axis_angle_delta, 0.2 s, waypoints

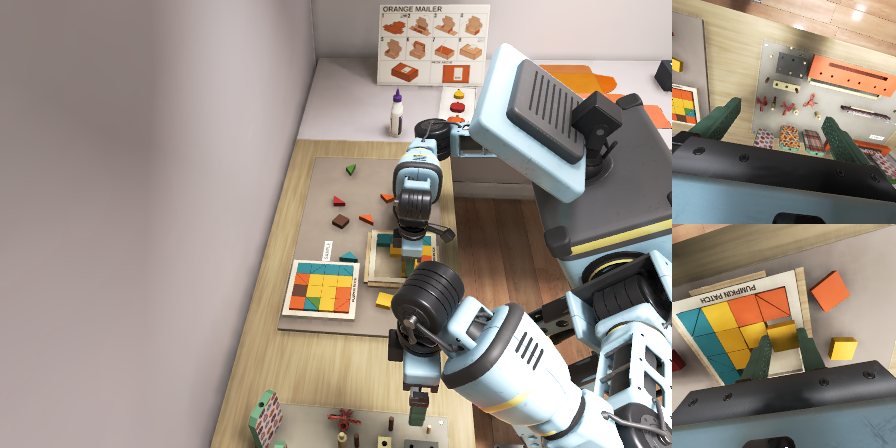R 447 -20 861, 0 1 -100, 0 100 1, 35. L 451 435 1124, 0 0 -100, 0 100 0, 110. Base. Camera 502 810 1831, 11 -70 -70, -99 -11 -4

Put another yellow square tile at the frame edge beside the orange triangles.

right position: -0.4 -0.5 -1.0; rotation: 0.05 -0.05 1.00 0.6; gripper: 2.6
left position: 0.0 -0.1 0.0
base: 0.0 0.0 0.0
